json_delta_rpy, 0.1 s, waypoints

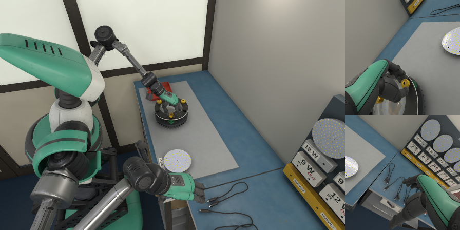R 387 -391 1017, 0 0 -100, 100 0 0, 96, tips 15 -12 123, 21 106 124, 4 106 125, -13 107 122, -28 104 102. L 493 102 904, 0 0 -100, -93 37 1, 17, tips 15 -31 124, 24 -63 126, 6 -63 124, -9 -41 57, -21 -41 52. Base. Camera 295 -664 1605, 19 72 -67, 96 -27 -1

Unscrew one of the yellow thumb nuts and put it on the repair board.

{"right": {"position": {"x": 0.2, "y": -0.1, "z": 0.2}, "thumb": {"thumb_x": -0.1, "thumb_y": 0.0, "thumb_z": 0.0}}, "left": {"position": {"x": 0.4, "y": -1.0, "z": 0.7}, "rotation": {"roll": 0.1, "pitch": -0.5, "yaw": 36.8}, "grip": 0.02, "thumb": {"thumb_x": 2.8, "thumb_y": -15.0, "thumb_z": -4.0}, "index": {"index_x": -2.5, "index_y": 12.0, "index_z": -3.9}, "middle": {"middle_x": -0.1, "middle_y": 6.0, "middle_z": -2.6}, "ring": {"ring_x": -0.1, "ring_y": -0.1, "ring_z": -0.1}, "little": {"little_x": 0.3, "little_y": -0.2, "little_z": -0.4}}, "base": {"forward": 0.0, "left": 0.3, "turn_left": 0.0}}
